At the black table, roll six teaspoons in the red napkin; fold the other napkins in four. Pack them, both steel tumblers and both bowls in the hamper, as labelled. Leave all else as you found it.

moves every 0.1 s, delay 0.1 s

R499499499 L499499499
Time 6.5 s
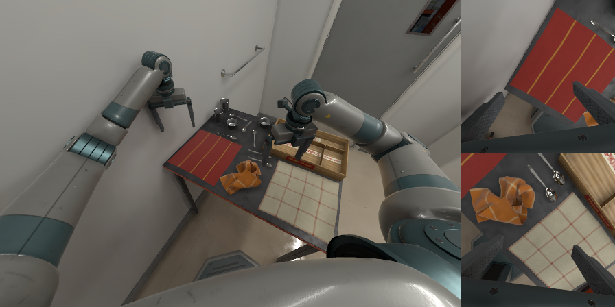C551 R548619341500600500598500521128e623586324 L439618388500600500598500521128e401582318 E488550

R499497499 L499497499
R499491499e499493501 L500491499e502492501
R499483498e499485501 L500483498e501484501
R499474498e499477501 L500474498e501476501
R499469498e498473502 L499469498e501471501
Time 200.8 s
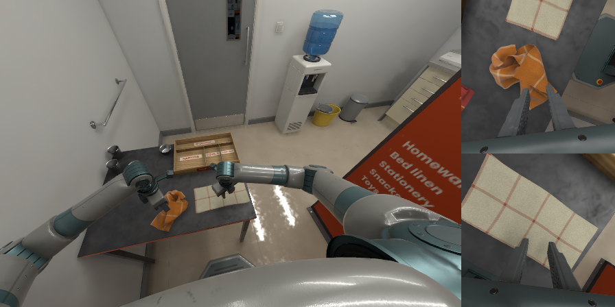C551 R495692341501599511582493557036e578625323 L425674316500600500566500425031e365618258 E488550

R487501506495518502500 L501499499
R489501506496516502500
R490500505496514502500
R491500504497512501500
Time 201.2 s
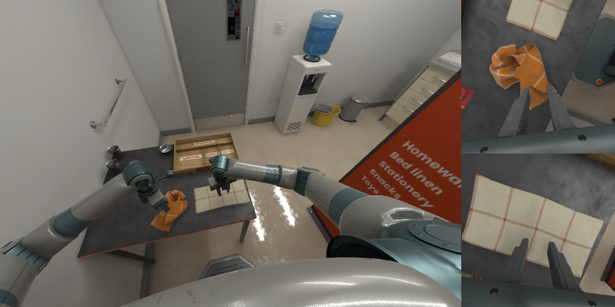C551 R490693343501600505593497537036e572627322 L425674316500600500566500425031e365618258 E488550

R492500503497511501500
R494500503498509501500
R496500502499507501500
R497500501499505501500
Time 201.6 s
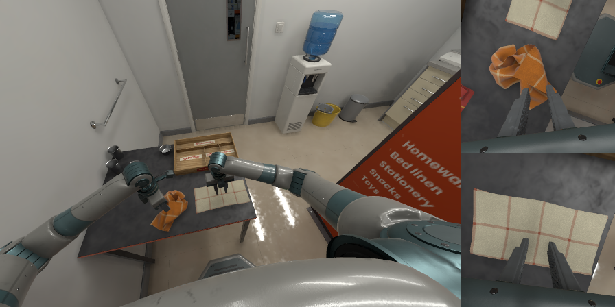C551 R487693345501600501597499524036e568628321 L425674316500600500566500425031e365618258 E488550

hold
hold
hold
hold
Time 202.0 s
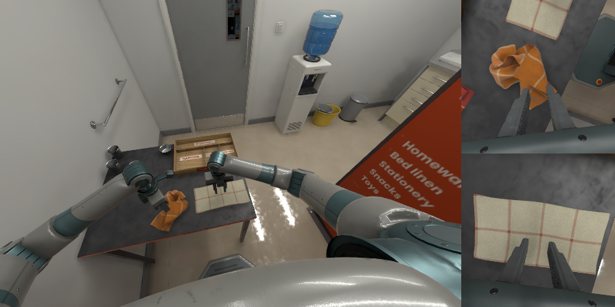C551 R486694345500600500598500520036e568629321 L425674316500600500566500425031e365618258 E488550

hold
hold
L502499499
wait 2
R502508501500500500503
R502518502500499500504
R502527503500498500500
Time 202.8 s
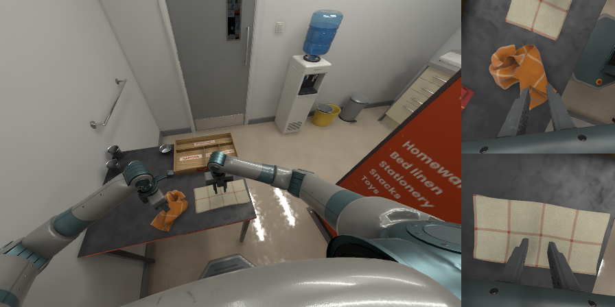C551 R486695346500600500598500520040e568629321 L425674316500600500566500425031e365618258 E488550

R502528503
R501521502501498500500
R501514501
R501509499
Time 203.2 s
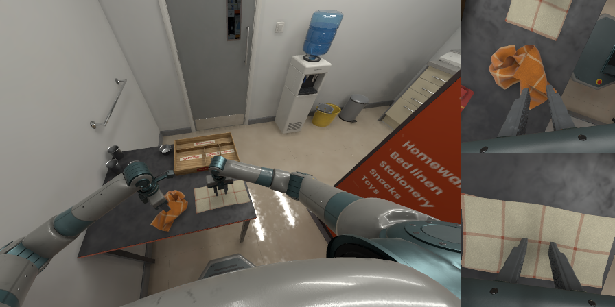C551 R486704347500600500597500522040e567631319 L425674316500600500566500425031e365618258 E488550

R501508499500500500500
R501506499
R501504500
R501503499
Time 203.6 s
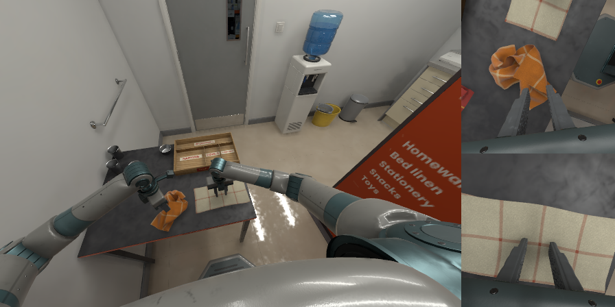C551 R486706347500600500597500523040e566631318 L425674316500600500566500425031e365618258 E488550

R501503499
hold
hold
R501501499500500500490
R501501499500500500490
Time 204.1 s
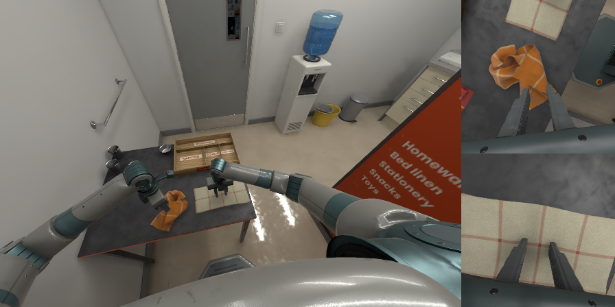C551 R486707347500600500597500523040e566632318 L425674316500600500566500425031e365618258 E488550

R501501499500500500496
hold
hold
hold
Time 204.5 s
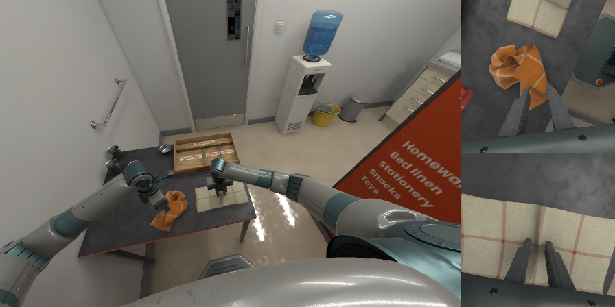C551 R486707347500600500597500523027e566632318 L425674316500600500566500425031e365618258 E488550

R501501499500500500490
hold
R501500499500500500497
hold
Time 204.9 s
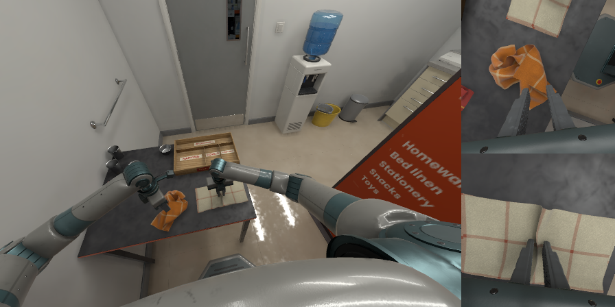C551 R486707347500600500597500523017e566632318 L425674316500600500566500425031e365618259 E488550

R501500499500500500493
R501500499500500500493
R501500499500500500495
hold
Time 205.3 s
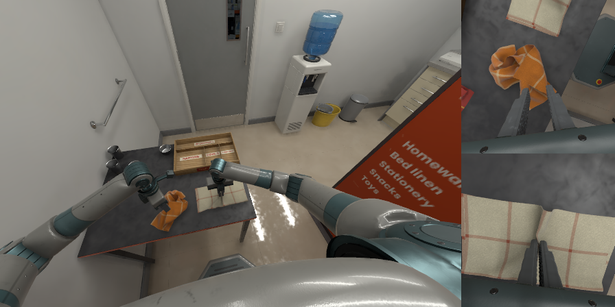C551 R486707347500600500597500523005e566632318 L425674316500600500566500425031e365618258 E488550

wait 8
R501498500
R501495500
R501493500
R501491499
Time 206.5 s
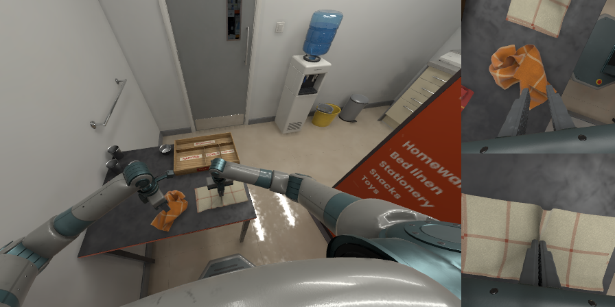C551 R486707347500600500597500523002e566632318 L425674316500600500566500425031e365618258 E488550

R501490499e501495505
R501488499
R501487499
R501487499
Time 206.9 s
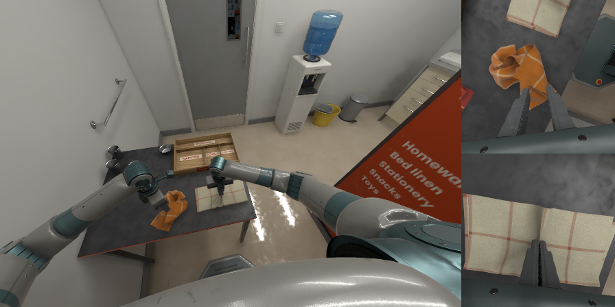C551 R486703347500600500597500523002e566631319 L425674316500600500566500425031e365618258 E488550

R501486500
R501487500
R501490500
hold
